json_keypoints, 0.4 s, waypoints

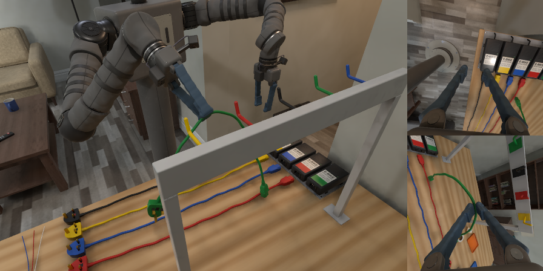R 649 -264 364, 82 2 -57, 56 -23 79, 5. L 541 160 156, 0 0 -100, 96 -28 0, 40. Camera 995 -589 659, -59 54 -60, 70 71 -5
{"right": {"points": [550.6, -266.7, 432.7, 642.0, -261.0, 354.1, 655.9, -266.8, 373.8]}, "left": {"points": [541.0, 160.4, 275.6, 569.7, 151.4, 155.6, 512.3, 168.3, 155.6]}}

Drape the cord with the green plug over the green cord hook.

{"right": {"points": [561.4, -258.5, 435.8, 655.3, -253.0, 360.7, 666.3, -257.6, 376.8]}, "left": {"points": [540.8, 160.2, 275.7, 569.4, 151.0, 155.8, 512.1, 167.9, 155.6]}}
